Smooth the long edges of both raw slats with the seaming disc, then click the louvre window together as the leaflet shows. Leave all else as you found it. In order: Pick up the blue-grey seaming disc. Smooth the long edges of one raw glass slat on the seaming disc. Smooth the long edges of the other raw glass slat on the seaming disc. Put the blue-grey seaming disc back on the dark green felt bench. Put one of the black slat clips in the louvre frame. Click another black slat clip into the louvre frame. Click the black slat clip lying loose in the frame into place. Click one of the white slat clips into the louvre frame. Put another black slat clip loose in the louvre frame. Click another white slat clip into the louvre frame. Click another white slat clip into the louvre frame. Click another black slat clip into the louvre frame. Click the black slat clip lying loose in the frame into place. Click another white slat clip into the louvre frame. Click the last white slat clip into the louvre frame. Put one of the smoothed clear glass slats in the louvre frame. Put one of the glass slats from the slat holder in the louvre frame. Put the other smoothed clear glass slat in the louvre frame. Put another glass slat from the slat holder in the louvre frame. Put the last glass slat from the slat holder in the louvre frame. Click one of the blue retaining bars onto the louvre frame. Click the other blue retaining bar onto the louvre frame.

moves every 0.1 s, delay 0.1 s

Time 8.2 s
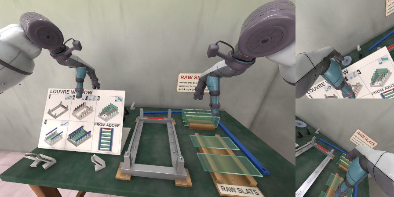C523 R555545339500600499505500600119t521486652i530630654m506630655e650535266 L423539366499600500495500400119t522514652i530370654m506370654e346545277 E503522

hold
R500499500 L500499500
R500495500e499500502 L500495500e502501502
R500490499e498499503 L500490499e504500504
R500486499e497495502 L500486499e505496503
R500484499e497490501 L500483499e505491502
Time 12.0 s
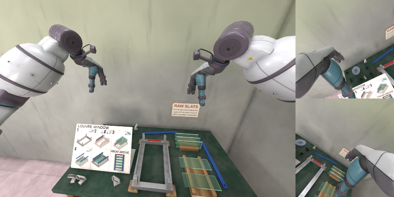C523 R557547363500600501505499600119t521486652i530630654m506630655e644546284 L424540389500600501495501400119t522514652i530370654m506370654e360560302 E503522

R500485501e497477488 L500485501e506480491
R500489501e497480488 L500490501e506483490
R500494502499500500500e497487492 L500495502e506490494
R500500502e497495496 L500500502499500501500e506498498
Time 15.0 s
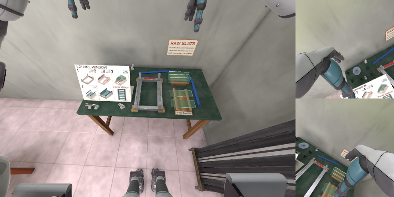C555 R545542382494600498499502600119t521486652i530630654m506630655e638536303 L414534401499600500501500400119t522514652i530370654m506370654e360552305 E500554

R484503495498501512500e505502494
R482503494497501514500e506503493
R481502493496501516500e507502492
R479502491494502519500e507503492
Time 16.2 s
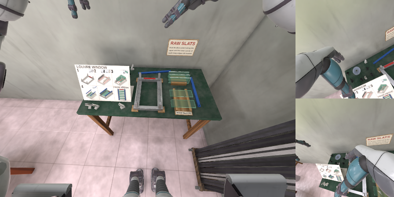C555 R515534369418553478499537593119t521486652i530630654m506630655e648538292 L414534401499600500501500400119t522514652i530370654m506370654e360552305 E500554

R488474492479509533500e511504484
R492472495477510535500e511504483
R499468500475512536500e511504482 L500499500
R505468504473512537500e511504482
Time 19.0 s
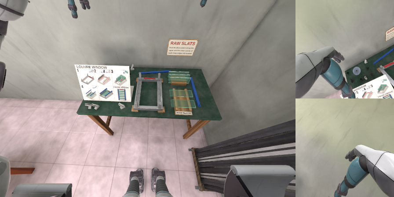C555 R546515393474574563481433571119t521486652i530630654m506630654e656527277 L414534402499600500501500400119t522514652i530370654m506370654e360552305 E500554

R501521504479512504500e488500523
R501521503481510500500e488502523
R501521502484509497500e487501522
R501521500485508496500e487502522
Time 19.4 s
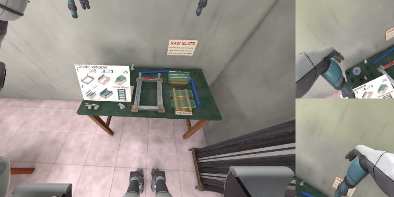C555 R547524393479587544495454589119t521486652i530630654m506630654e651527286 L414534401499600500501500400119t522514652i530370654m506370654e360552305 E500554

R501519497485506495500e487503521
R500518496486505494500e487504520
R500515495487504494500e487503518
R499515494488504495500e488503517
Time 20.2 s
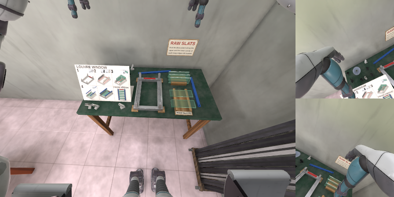C555 R548537387495599513502488599119t521486652i530630654m506630654e642530299 L414534401499600500501500400119t522514652i530370654m506370654e360552305 E500554

R499508493492501497500e492503510
R499505494493500497500e493502508
R500505495494500498500e494502507
R500503496496500498500e496502505
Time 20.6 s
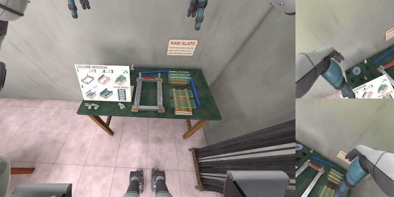C555 R548540384499600503503497600119t521486652i530630654m506630654e640532302 L414534402499600500501500400119t522514652i530370654m506370654e360552305 E500554

R500502497
R500501498498501499500
hold
hold
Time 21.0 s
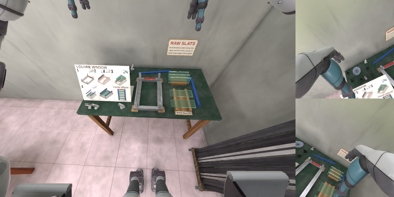C555 R548540383500600500504500600119t521486652i530630654m506630654e638532303 L414534401499600500501500400119t522514652i530370654m506370654e360552305 E500554

hold
hold
Li501500500
Li502500500m501500500
Li503500500m503500500
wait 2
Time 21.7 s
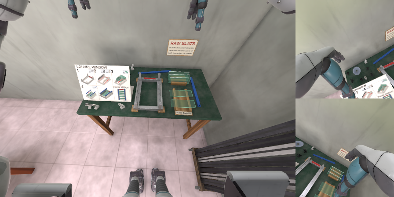C555 R548540383500600500504500600119t521486652i530630654m506630654e638532303 L414534401499600500501500400119t522514652i532371654m508370654e360552305 E500554

hold
hold
Li501500500
hold
Ri501500500
Ri502500500m501500500
Ri503500500m503500500
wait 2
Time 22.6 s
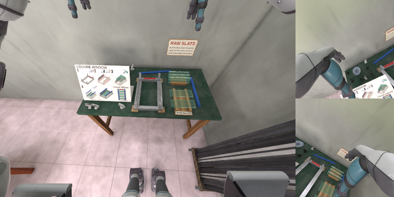C555 R548540383500600500504500600119t521486652i533629654m509630654e638532303 L414534401499600500501500400119t522514652i534371654m509370654e360552305 E500554

hold
Ri501500500
hold
B502501503
B509503513
B520508528
B531513544
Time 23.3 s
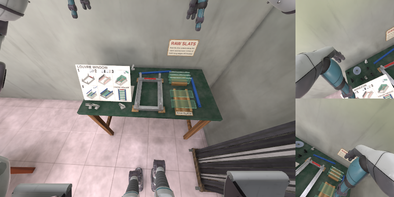C554 R548540383500600500504500600119t521486652i534629654m509630654e636532307 L414533402499600500501500400119t522514652i534371654m509370654e358552306 E500554

B541518558
B547521568
B551523574
B553523576
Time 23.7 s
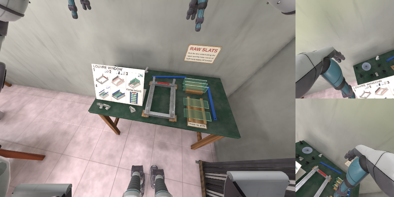C555 R548541383500600499504501600119t521486652i534629654m509630654e634532309 L414535401499600500501500400119t522514652i534371654m509370654e356552303 E500554

B551523574
B547521568
B540518559
R500500498 B532514547
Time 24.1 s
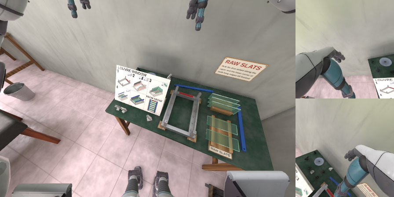C555 R548541383500600499504501600119t521486652i534629654m509630654e636532307 L414534401500600500501500400119t522514652i534371654m509370654e358552304 E500554

B522509532
B511504515
hold
hold
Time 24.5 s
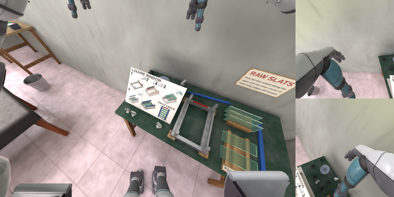C555 R548541383501600499504501600119t521486652i534629654m509630654e639532302 L414535401500600500501500400119t521514652i534371654m509370654e361552304 E500555

hold
hold
hold
hold
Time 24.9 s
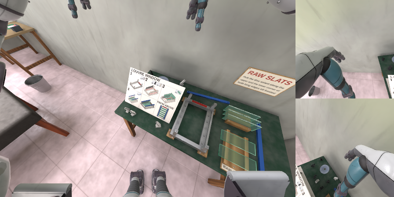C555 R548541383500600500504500600119t521486652i534629654m509630654e638532304 L414534402499600500501500400119t522514652i534371654m509370654e360552306 E500554

hold
hold
hold
hold
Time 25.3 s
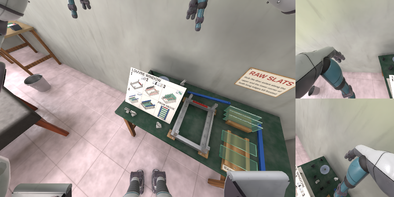C555 R548540383500600500504500600119t521486652i534629654m509630654e638532303 L414534401499600500501500400119t522514652i534371654m509370654e360552305 E500554

R494516517500496500500t500502501i500494501m500497500 L505507497498508500500t500498501i500506501m500503500
R489532534500491500500t500506501i500491501m500494500 L510514493496515500500t500494501i500509501m500506500
R487544544499488500500t500509501i500489500m500491500 L513518492495519500500t500491501i500511500m500509500
R488542544500488500500t500511501i500490500m500490500 L513516492495520501500t500489501i500510500m500510500
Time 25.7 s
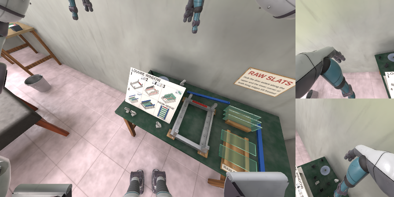C555 R545549391500600499496501600114t522489653i534621655m509626654e635537307 L417538399499600497488497401114t522511653i534379655m509374654e360555305 E500554

R488540542501488500500t500511501i500490500m500489500e487518513 L514513491495520501500t500489501i500510500m500511500
R488540540501488500500i500490500m500489500e486517513 L514513489495520501500i500510500m500511500
R487541540501488501500i500490500m500489500e484519514 L513514489495519501500i500510500m500511500
R487542541501489501500t500501498i500490500m500489500e482520515 L513515490496519502500t500499498i500510500m500511500
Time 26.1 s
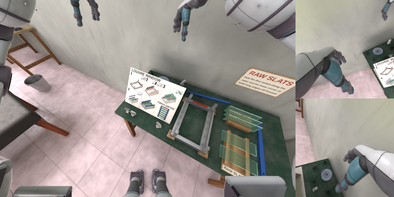C555 R541563406501600499481502598089t522503655i534610655m509614654e630542311 L422543396495600492464491407088t522497655i534390655m509387654e361556305 E500554

R487543543501489501500t500505499i500490500m500489500e480520516 L513516491496519502500t500495499i500510500m500511500
R487542543502488500500t500508500i500489500m500489500e477519516 L514515491495520502500t500492499i500511500m500510500
R487542543502488500500t500510500i500495500m500490500 L514514491495520503500t499490500i500511500m500510500
R488540542502488501500t500511500i500495500m500495500 L514514490496519503500t500490500i500511500m500511500
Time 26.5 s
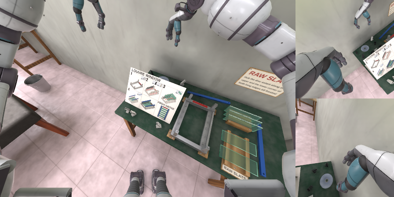C555 R535582425501600499463501593067t522509654i534595655m509598655e618552320 L428549391488599487437483424067t522491653i534405655m509402655e364559307 E500554

R488542541501489501500t500510500m500495500 L513516489497519503500t500489500i500511500m500511500e500496501
R488540538501490500500t500510500 L513516489497519503500t500489500i500505500m500511500e498492501
R491525525501493500500t500502500i500497500 L513513489497519504500t500489500i500504500m500505500e502494503
R496510510t500510498i499493499m500493498 L514514489497519504500t500489500i500502500m500504500e504495504
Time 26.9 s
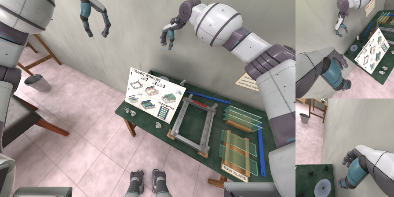C555 R529597440500600499449501586050t522521654i534592655m509592654e606558327 L433555387480597488420476445041t522478653i534417655m509416655e364558308 E500554

R501500502t500501500i500501500m501500500 L515514488497520504500t500489500e502491503
Rt500502500i500501500m501500500 L515513487498520504500t500494499i499505499m500505499e503494504
Ri500504501m500503501 L514515488498519504500t499500500i500501500m500501500e504497505
Ri500501500 L513516490498519504500t500499500e502493504
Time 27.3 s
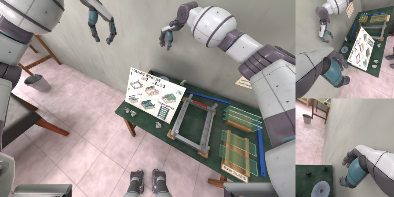C555 R529598442500600499448500586046t522524653i533590654m509590654e606559327 L438561383471595492410469470026t522467653i533421654m509420654e365556310 E500554

L513515490498519504500t500495499i500501499m500501499e503492504
Rm500501500 L514514489499519504500t501486497i499505498m500506498e505496504
L515515488500519504500t500499500i500499500m500499500e504493503
L514515487500519505500e503492503
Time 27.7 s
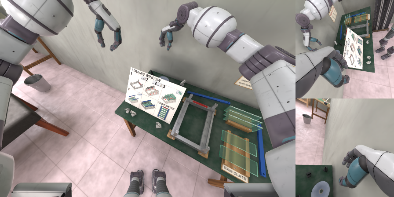C555 R529598442500600500448500586046t522524653i533591654m509591654e606558326 L444567378463593499407463495016t522459651i533423653m509423653e367553311 E500554

L513514487500519505500e505496504
L513516488500520505500e504495505
L513516489501520504500e502490503
L513515489501519504500e503493503
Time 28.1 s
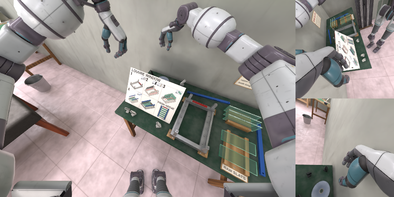C555 R529598442500600500448500586047t522524653i533591654m509591654e606559327 L449574374458590511413456521025t521465653i534420654m509419654e368550313 E500554

L513513488501519504500
L512515486501519504500
L512516487502519504500
L513515488503519504500e503496503
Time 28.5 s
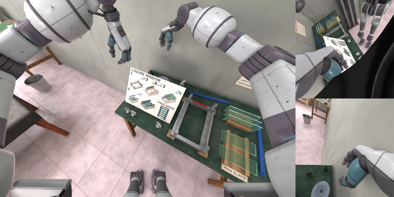C555 R529599442500600499448500586047t522524653i533591654m509591654e606559327 L454580370457587524424451542025t521465653i534419654m509419654e370551314 E500554

L513514488503520504500e501488502
L512514487503520504500e501491502
L511515487503520503500
L511516487503519503500
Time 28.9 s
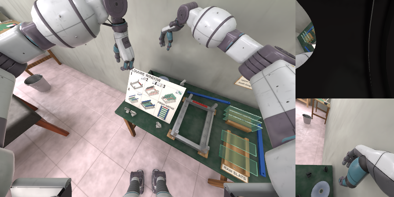C555 R529598442500600500448500586047t522524653i533591654m509591654e606558327 L459585366461583540442444559025t521465653i534419654m509419654e371548315 E500554

L511515488503519502500
L512514488503519502500
L511515488504519502500
L511515488505519502500
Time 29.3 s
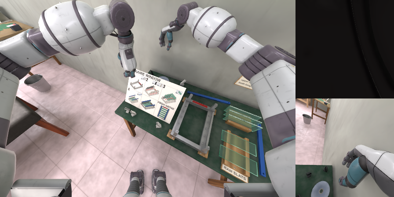C555 R529598442500600500448500586047t522524653i533591654m509591654e606558327 L464591362470580552459440569025t521465653i534419654m509419654e372551315 E500554

L510515487504520502500
L510515488504520502500
L510515488505519501500
L510515489505519500500e496504497
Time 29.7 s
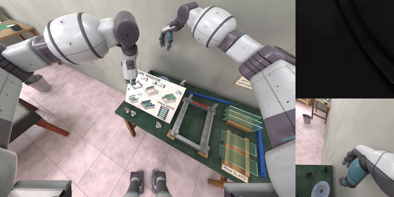C555 R529598442500600500448500586047t522524653i533591654m509591654e606558327 L470598357485575565484434573025t521465653i534419654m509419654e372554315 E500554

L510515488504520500500e495504496
L510515489504520500500
L510515489505520500500
L510515489505519499500
